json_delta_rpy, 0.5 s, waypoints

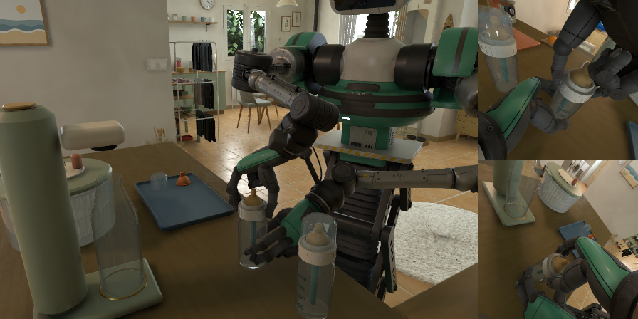R 533 -49 128, 0 -1 -100, 10 -99 1, 51, tips 15 13 124, 24 79 125, 6 78 125, -10 43 56, -22 42 51. L 531 -41 48, 29 -74 -61, -92 -39 4, 53, tips 15 -13 124, 24 -81 125, 6 -81 126, -10 -43 56, -22 -42 51. Base. Camera 1021 283 429, -76 -57 -32, -60 80 -1

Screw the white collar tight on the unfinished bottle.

{"right": {"position": {"x": -0.1, "y": -0.2, "z": 0.6}, "rotation": {"roll": -0.1, "pitch": 0.2, "yaw": 2.2}, "grip": 0.58, "thumb": {"thumb_x": -0.9, "thumb_y": -2.8, "thumb_z": 0.2}, "index": {"index_x": -0.2, "index_y": 2.7, "index_z": 0.1}, "middle": {"middle_x": 0.0, "middle_y": 3.2, "middle_z": 0.2}, "ring": {"ring_x": 0.0, "ring_y": -0.9, "ring_z": 0.9}, "little": {"little_x": 0.3, "little_y": 0.0, "little_z": -0.1}}, "left": {"position": {"x": -0.1, "y": -0.5, "z": -0.2}, "rotation": {"roll": -0.1, "pitch": 0.0, "yaw": 0.0}, "grip": 0.40, "thumb": {"thumb_x": 2.7, "thumb_y": -35.3, "thumb_z": -9.0}, "index": {"index_x": -1.3, "index_y": 17.7, "index_z": -2.9}, "middle": {"middle_x": -0.2, "middle_y": 17.4, "middle_z": -3.6}, "ring": {"ring_x": -0.4, "ring_y": 0.5, "ring_z": -0.2}, "little": {"little_x": 0.5, "little_y": 0.4, "little_z": 0.3}}, "base": {"forward": 0.1, "left": 0.0, "turn_left": 0.0}}
